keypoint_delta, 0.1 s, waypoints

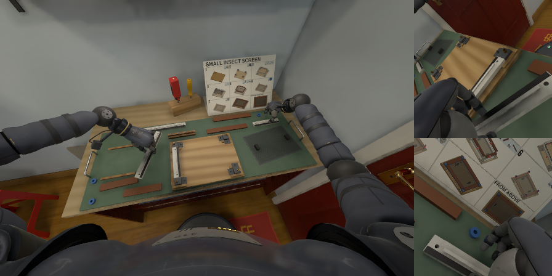R 349 581 549, 0 100 0, -19 0 98, 21, tips 15 22 124, 15 73 126, 6 43 74, -10 40 66, -21 39 59. L -263 553 311, 0 100 1, -98 0 18, 15, tips 15 -26 124, 15 -66 125, 7 -45 63, -10 -42 56, -22 -41 51. Base. Head 0 55. Camera 1456, 0 82 57, 100 0 0

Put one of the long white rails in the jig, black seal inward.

R500500500499499505501499496t500500500i500499500m500500499r500500500l501499499 L536499497512500495485500509t501490497i502510497m500500500r500500500l501500500 B500500500 E499500
